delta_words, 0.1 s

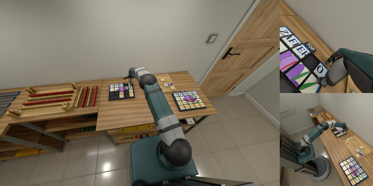R -107 756 754, -2 99 -13, -25 12 96, 34, tips 15 13 125, 15 80 126, 7 43 72. Base. Head -8 51. Camera 796, 0 78 63, 100 0 0

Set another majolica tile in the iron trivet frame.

R right 36 up 7 near 2 tipaway 1 cw 1 tipright 1t500501500i500500500m500500501 B500500500 E500500
